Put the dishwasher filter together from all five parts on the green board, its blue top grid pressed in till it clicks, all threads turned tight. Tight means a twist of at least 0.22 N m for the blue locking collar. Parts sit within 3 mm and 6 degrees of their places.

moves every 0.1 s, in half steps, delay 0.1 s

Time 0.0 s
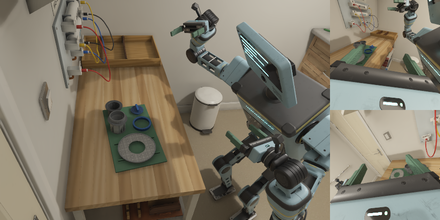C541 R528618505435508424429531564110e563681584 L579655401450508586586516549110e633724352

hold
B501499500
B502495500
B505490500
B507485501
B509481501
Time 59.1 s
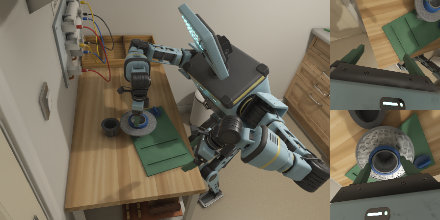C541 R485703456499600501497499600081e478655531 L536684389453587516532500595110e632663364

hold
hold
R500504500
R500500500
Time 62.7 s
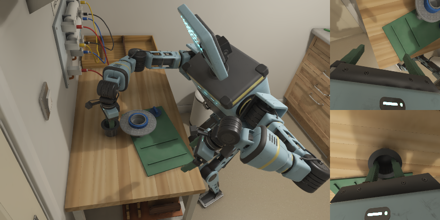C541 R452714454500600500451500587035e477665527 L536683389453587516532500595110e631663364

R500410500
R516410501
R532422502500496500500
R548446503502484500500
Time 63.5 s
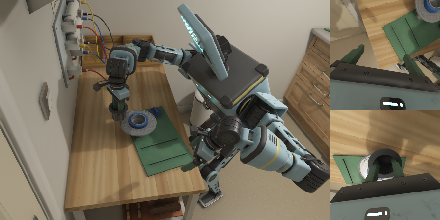C541 R465688454499600500436500577035e480651528 L536683389453587516532500595110e631663364

R587500503500468498500
R569502503500474498500
R546502503500482498500
R522502500
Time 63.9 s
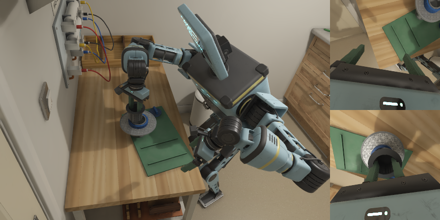C541 R483688455500600500420500560035e480651530 L536683389453587516532500595110e631663364

R506500499500498500500
hold
hold
hold
R496514499
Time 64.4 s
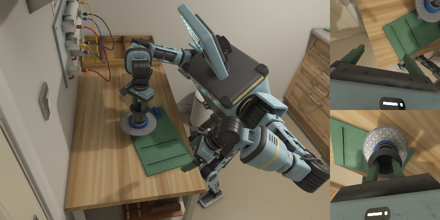C541 R486689456500600500418500557035e480651530 L536683389453587516532500595110e631663364

R494528501
R496540501
R498546500
R500550500
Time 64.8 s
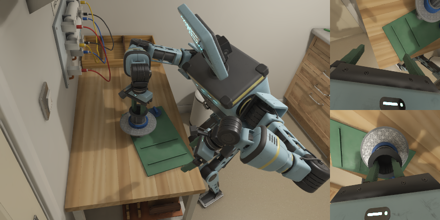C541 R485694456500600500418500557035e479654531 L536683389453587516532500595110e631663364

R500550500
R500540500
R500528500
R500512500
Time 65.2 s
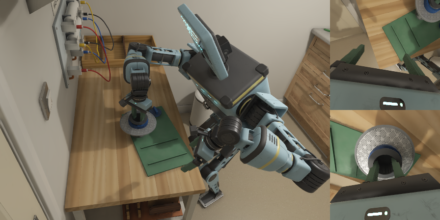C541 R485704456500600500418500557036e477659531 L536683389453587516532500595110e631663364

hold
R500502500500500500490
R500502500500500500490
R500502500500500500490
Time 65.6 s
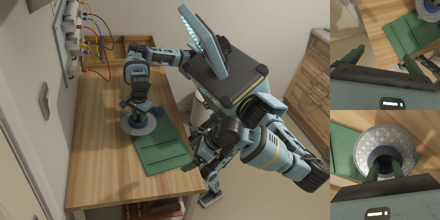C541 R485706456500600500418500557035e477660531 L536683389453587516532500595110e631663364

R500500500500500500493
hold
hold
hold
hold
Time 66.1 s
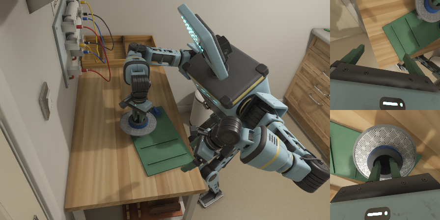C541 R485706456500600500418500557024e477660531 L536683389453587516532500595110e631663364

hold
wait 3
R500476500
R503454505500498500500
R512460521496488499500
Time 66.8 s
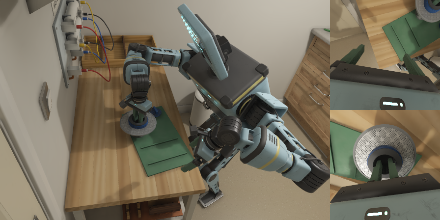C541 R485704456500600500418500557018e477659531 L536683389453587516532500595110e631663364

R521480537495476497519
R527494548493470496500e487504557
R531502551490468498500e487506565
R532504553490466498500
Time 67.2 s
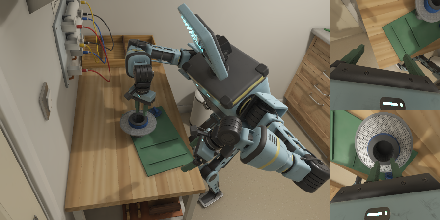C541 R490698463502600496410503544037e475658539 L536683389453587516532500595110e631663364

R532504553490466498500
R530504553490466498500
R530506553490466500500
R529506549490466500500
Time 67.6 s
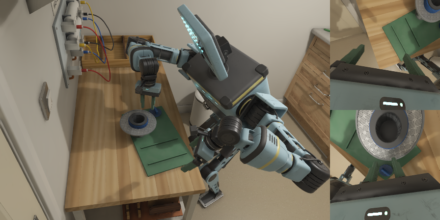C541 R497699474504599488402506519037e474661553 L536683389453587516532500595110e631663364

R526508544490468500500
R523512537489468502500
R520516534487468502500
R518526532487468502500
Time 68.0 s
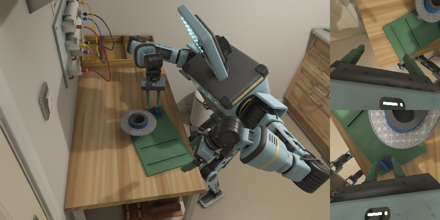C541 R503701484507598481400506493037e473665565 L536683389453587516532500595110e631663364

R517534528489468504500e507522548
R513540517491472504500e506524534
R507540507491476502500e505526527
R502526502e503518517
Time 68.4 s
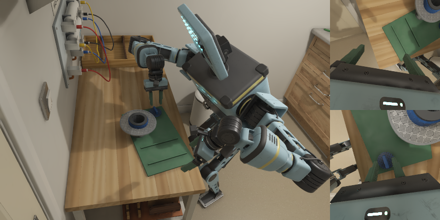C541 R506708490510596474405501470037e475671574 L536683389453587516532500595110e631663364

R500508502498496500500e502508502
Re500504500
hold
hold
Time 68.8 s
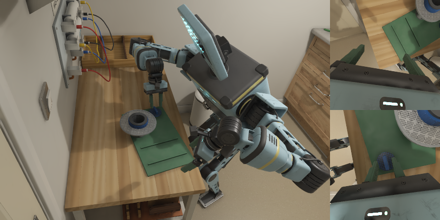C541 R506711490511595473407501464037e475674576 L536684389453587516532499595110e631663364

hold
R500518500500498502500
R500536500500494502500
R500542502
